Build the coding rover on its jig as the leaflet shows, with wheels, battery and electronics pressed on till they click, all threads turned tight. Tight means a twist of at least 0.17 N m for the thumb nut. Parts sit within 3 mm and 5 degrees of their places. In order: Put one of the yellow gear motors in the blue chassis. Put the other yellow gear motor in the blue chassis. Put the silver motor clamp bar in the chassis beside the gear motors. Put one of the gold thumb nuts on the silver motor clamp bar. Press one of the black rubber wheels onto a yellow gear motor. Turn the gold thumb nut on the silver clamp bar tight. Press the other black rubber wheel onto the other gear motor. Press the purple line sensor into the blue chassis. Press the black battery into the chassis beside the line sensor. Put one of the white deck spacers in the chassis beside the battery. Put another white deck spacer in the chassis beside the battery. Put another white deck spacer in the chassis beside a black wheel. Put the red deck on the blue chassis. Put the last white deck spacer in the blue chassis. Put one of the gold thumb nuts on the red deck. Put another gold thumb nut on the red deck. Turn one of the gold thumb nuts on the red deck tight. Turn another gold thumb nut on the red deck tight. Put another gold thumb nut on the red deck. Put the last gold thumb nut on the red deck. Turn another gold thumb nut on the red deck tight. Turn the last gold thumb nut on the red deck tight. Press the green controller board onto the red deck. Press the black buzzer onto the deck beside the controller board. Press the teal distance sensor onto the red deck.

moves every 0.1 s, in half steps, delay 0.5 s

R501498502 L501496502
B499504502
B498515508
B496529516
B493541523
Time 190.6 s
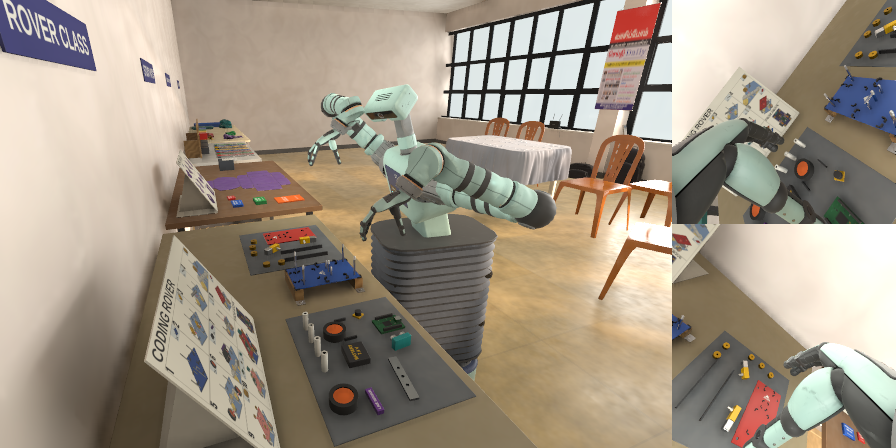C521 R491557558500600500401500483081t513490603i518589604m503590605e497512636 L529580449500600500599500517080t513510603i518411604m503410605e620566450

B491550528
B490556531
B490557531
B491554529
B492546526
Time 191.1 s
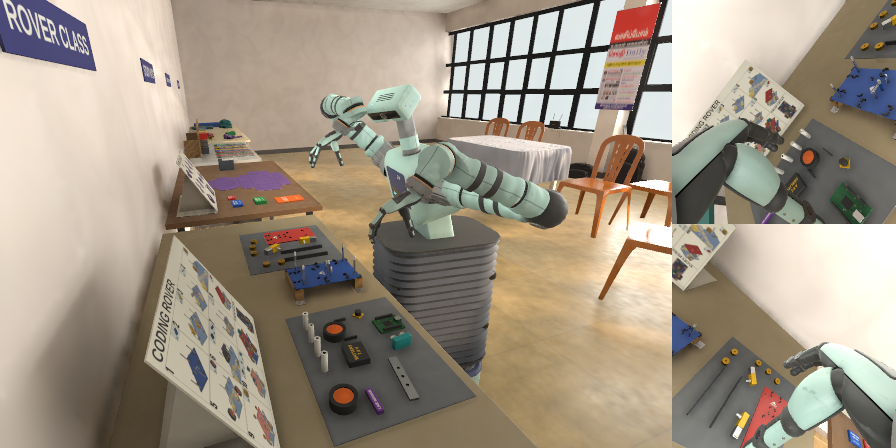C521 R495557544501600500402500479081t513490603i518589604m503590605e499512620 L538580437500600500598500521080t513510603i518411604m503410605e629566441

B494536521
B496523513
B499510505
hold
hold
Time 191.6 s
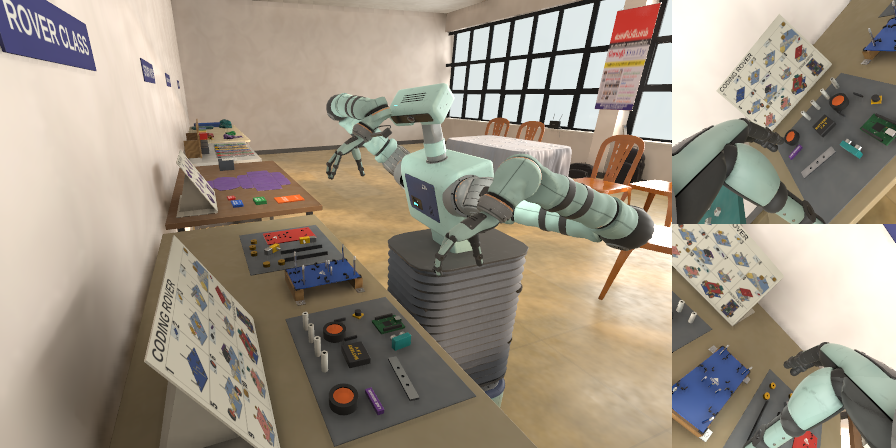C521 R512557503500600501405500468081t513490603i518589604m503590605e505512582 L567581401500600501595500532080t513510603i518411604m503410605e655565418

hold
hold
hold
hold
hold
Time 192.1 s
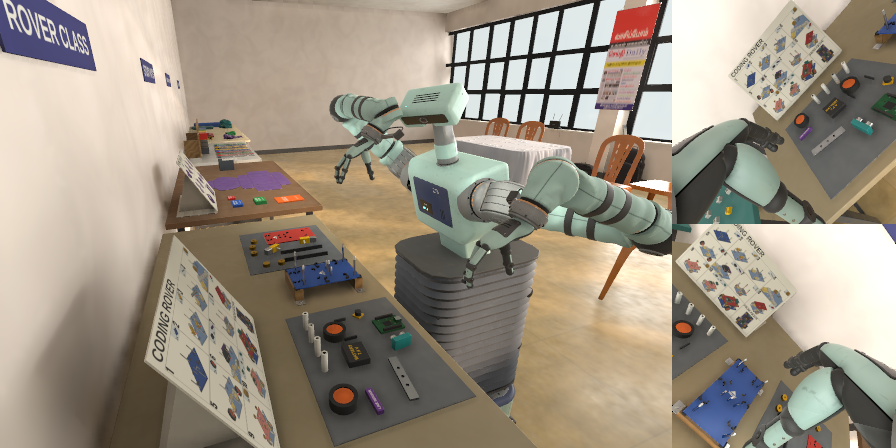C521 R514557497500600500406500466081t513490603i518589604m503590605e507512574 L572580397500600500594500534080t513510603i518411604m503410605e661565413

hold
hold
R498498516
R490496534
R478496565
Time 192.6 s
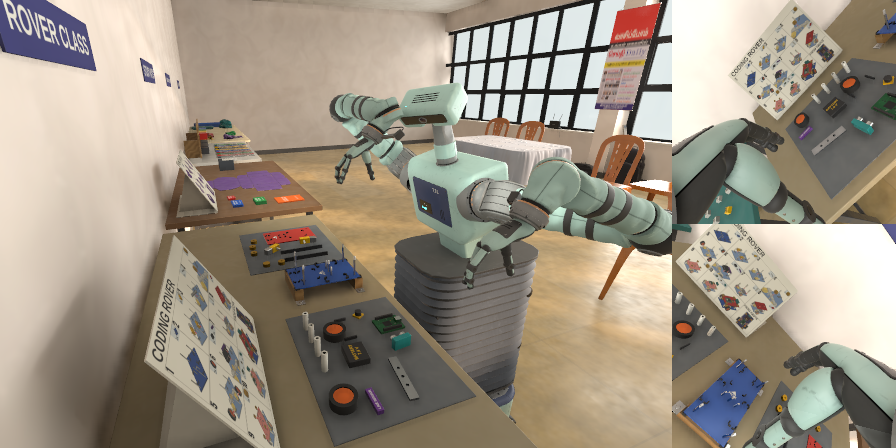C521 R515557496500600500406500466081t513490603i518589604m503590605e507512573 L572580396500600500594500534080t513510603i518411604m503410605e661565413

R468498591
R461498608
R462496612
R464496606
R466498597
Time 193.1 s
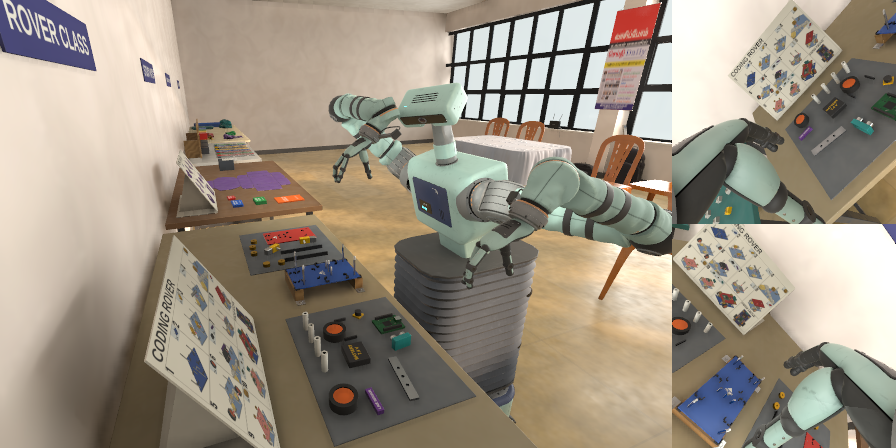C521 R512557504500600500406500466081t513490603i518589604m503590605e506513582 L572580396500600500594500534080t513510603i518411604m503410605e661566413

R476498572
R485498546
R493498521
hold
R502496500
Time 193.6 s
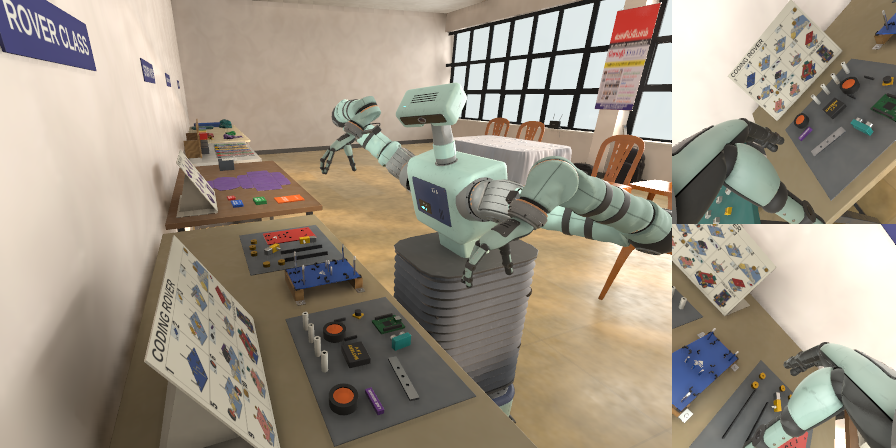C521 R502557532500600499406500466081t513490603i518589604m503590605e511522614 L572580396500600500594500534080t513510603i518411604m503410605e661566414

hold
hold
hold
R503496505
hold
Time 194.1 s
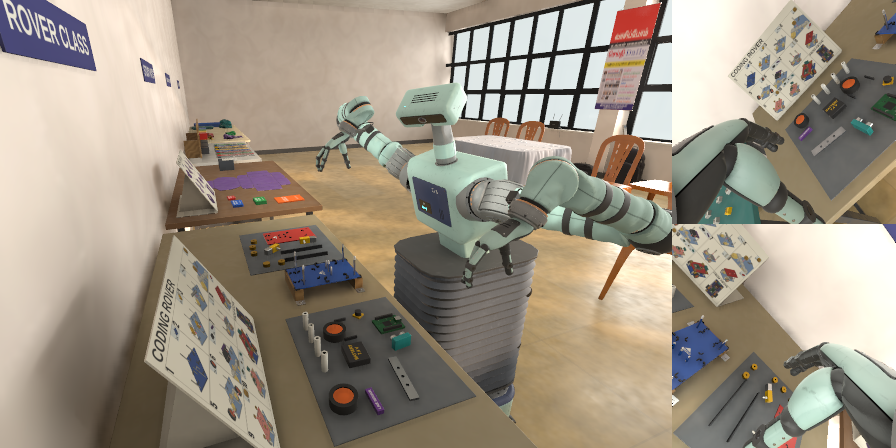C521 R499557538500600500406500466081t513490603i518589604m503590605e513525620 L572580396500600500594500534080t513510603i518411604m503410605e661566413

hold
R501496502
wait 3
R504500499497500495500
R512504493492502490500
R517508488486506482500e500504502
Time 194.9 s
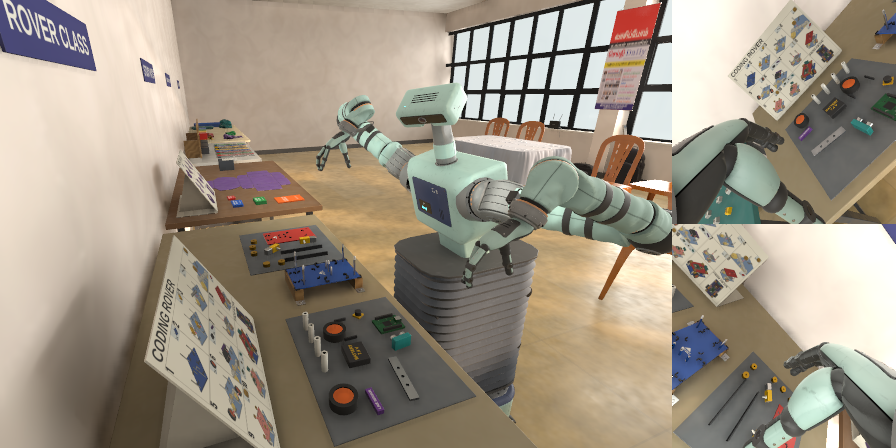C521 R500556538500600500406500466081t513490603i518589604m503590605e513525620 L572580396500600500594500534080t513510603i518411604m503410605e661566413

R525512481480508472500e501504504
R533512473474510463500e498508508
R539508466468516455500e497508505
R546504462464522444500e496512507
R552492457459528432500e498514508
R551478453456536419500e500514510
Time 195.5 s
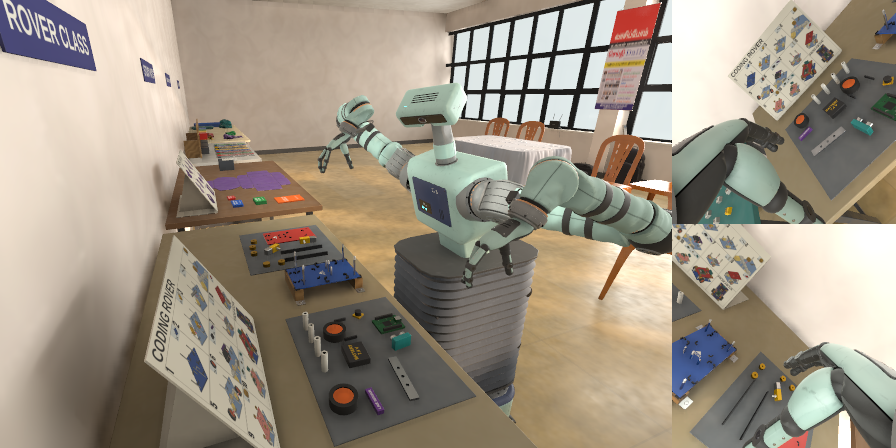C521 R503558535511599492406508468081t513490603i518589604m503590605e513526621 L572580396500600500594500534080t513510603i518411604m503410605e661566413

R543462449455544407500e500514510
R531444448456554395500e500516510
R512428451458560385500e500516510
R484418457461566373500e501516513
R451416465464570361500e501516513
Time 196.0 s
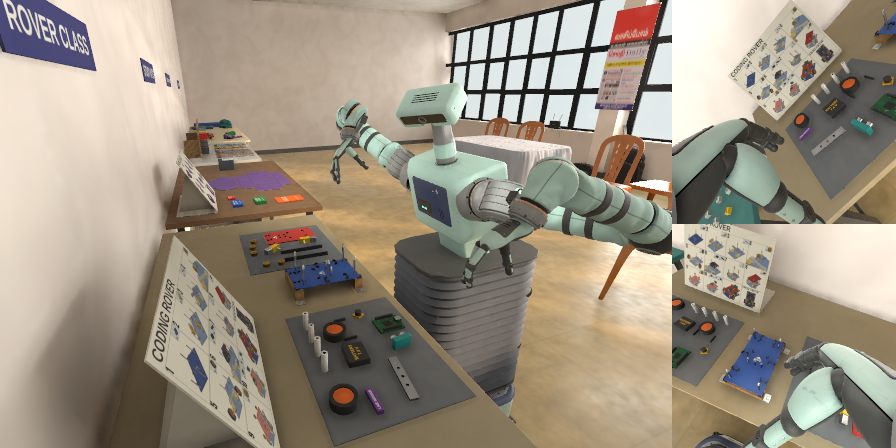C521 R516558523552572455415548478081t513490603i518589604m503590605e513528622 L572580396500600500594500534080t513510603i518411604m503410605e661565413

R415426477466572354500e499520512
R384442494467574348500e501518513
R363470514466574344500
R354504532466574344500
R356538551466574345500
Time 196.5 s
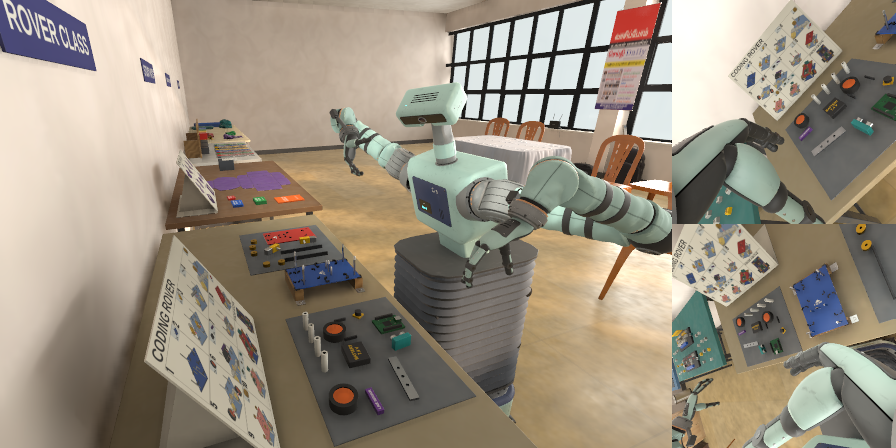C521 R518538507541483411491597477081t513490603i518589604m503590605e513532625 L572580396500600500594500534080t513510603i518411604m503410605e661566413

R366566566464576351500
R388592578466578360500
R414608584466578370500
R442614587469578381500
R468612587475576393500
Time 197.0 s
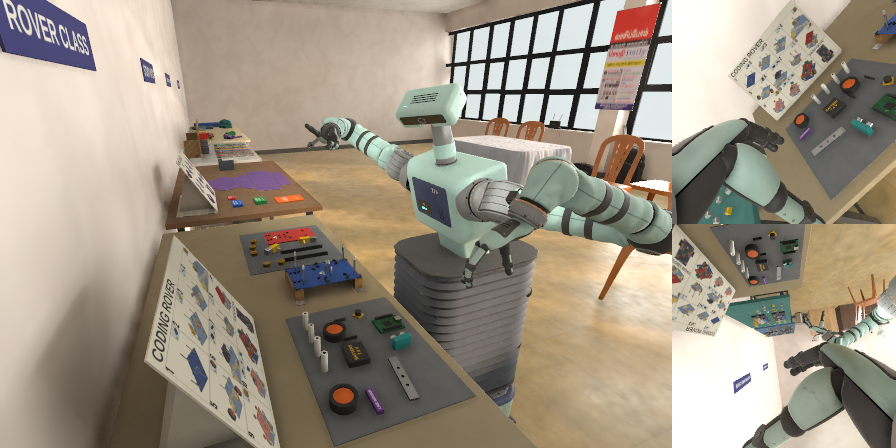C521 R479530510431478432564524427081t513490603i518589604m503590605e513537628 L572580396500600500594500534080t513510603i518411604m503410605e661566413

R490604582478572406500
R506594576483568420500
R517580566490562432500
R523566557494554441500
R526550545497544454500
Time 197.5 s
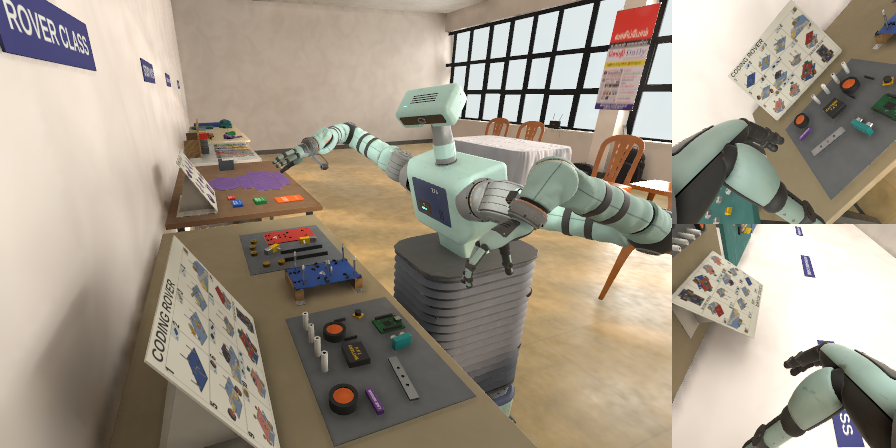C521 R454561534429568484479457412081t513490603i518589604m503590605e515540631 L572580396500600500594500534080t513510603i518411604m503410605e661566413

R524536535498534465500
R519524525500524475500
R510514517501514486500
R504504507501506494500
hold
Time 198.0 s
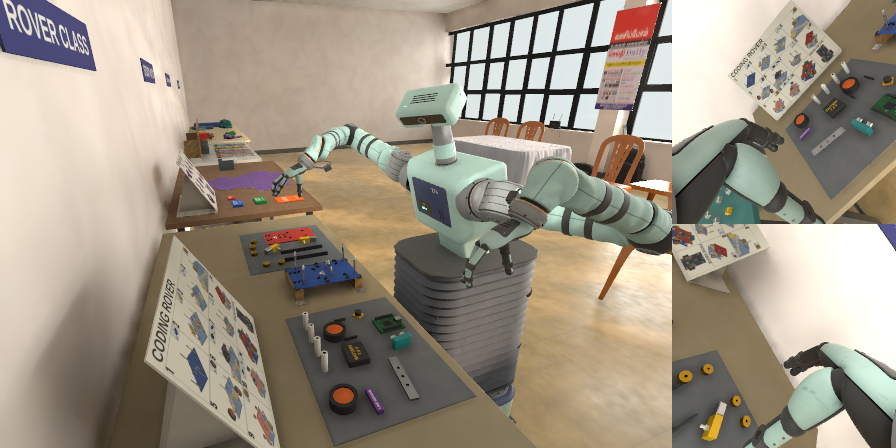C521 R459586552484599499414486450081t513490603i518589604m503590605e516541633 L572580396500600500594500534080t513510603i518411604m503410605e661566413

R502496500
hold
hold
Rm500497500
Ri498500500m500480498
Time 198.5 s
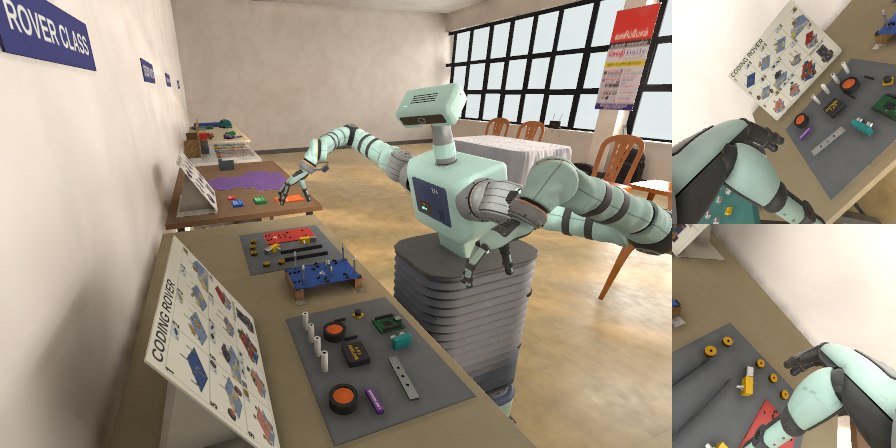C521 R463591557500600500406500465081t513490603i518589604m503590605e516542633 L572580396500600500594500534080t513510603i518411604m503410605e661566413

Ri496500500m500457483
Ri496500500m501452463
Ri497500500m502468462
Rm502487475
hold
Rm500499495
Rt500501500i500499500
